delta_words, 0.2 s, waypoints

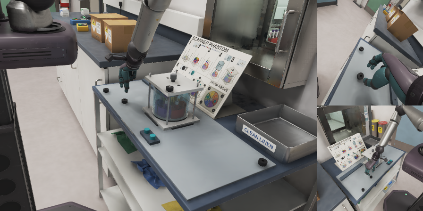R -121 450 1072, -3 100 5, -34 -6 94, 36, tips 15 21 124, 23 72 125, 6 72 125, -10 40 66, -21 39 60. Base. Camera 1317, 3 44 90, 100 -6 0

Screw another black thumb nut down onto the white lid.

R left 1 down 34 ccw 2 open 1t500500500i501500500m500500500r500500499l500500498 B501499500
